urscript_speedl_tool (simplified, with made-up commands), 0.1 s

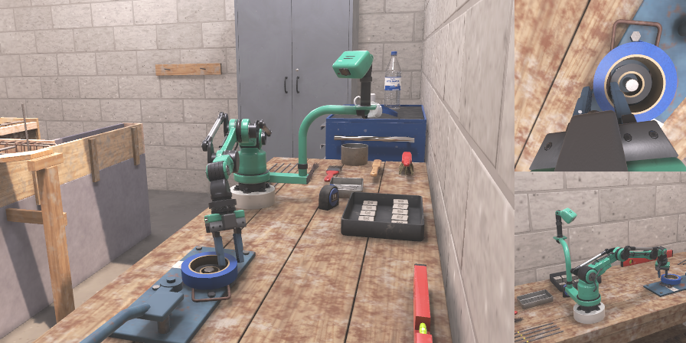R -64 398 919, 13 94 -32, -92 0 -39, 29. Camera 446, -1 23 97, 100 2 0

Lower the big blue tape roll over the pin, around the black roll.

speedl(in_tool([0.022, -0.004, -0.065, 0.00, 0.00, 0.00]), a=5)
rq_move(159)
